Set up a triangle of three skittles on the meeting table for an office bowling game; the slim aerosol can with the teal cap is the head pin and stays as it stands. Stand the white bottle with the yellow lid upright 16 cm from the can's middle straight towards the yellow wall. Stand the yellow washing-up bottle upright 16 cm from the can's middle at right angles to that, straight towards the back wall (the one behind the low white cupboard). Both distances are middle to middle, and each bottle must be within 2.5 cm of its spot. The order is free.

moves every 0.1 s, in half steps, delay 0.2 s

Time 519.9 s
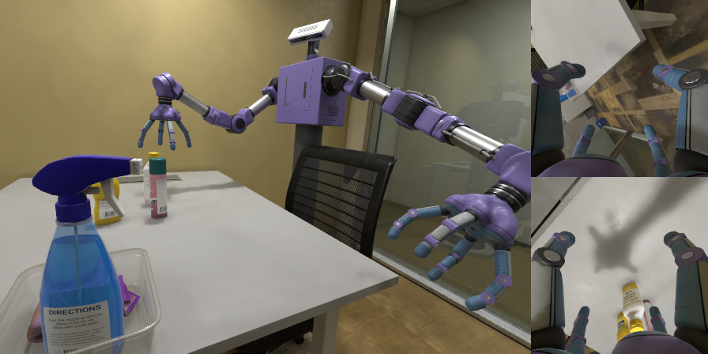C512 R382525553500600500557500418196t500390679i609500679m500609679r391500679 L586562374434575499560553560160t500590679i590500679m500410679r410500679

L536512586547496490500
L536512589545496491500
L535510590547494492500
L534508594547494492500
L531506597548494494500
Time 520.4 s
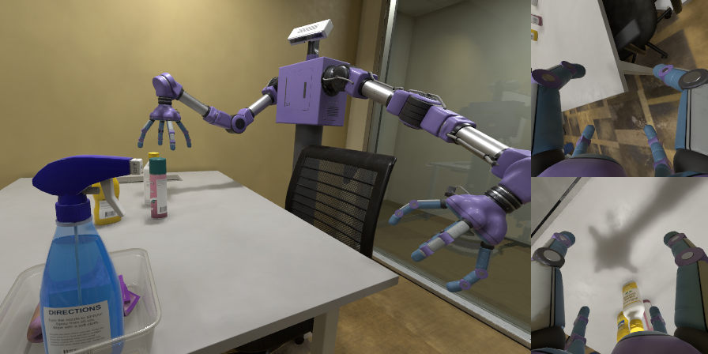C512 R382525553500600500557500418196t500390679i609500679m500609679r391500679 L596565394439576524559523577160t500590679i590500679m500410679r410500679

L532506599547494495500
L531506600547494498500
L534504603547492498500
L532502601545492499500
L532500599542490502500
